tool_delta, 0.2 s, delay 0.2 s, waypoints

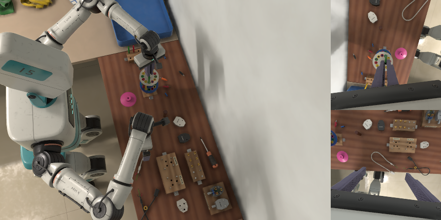R -16 1203 315, 0 100 0, 19 0 -98, 128. L 2 1243 662, 0 100 0, -82 0 -57, 7. Base. Camera 1514, 6 93 36, 100 -6 0

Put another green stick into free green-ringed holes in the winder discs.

R500500500 L499498513500500500493 B500500500
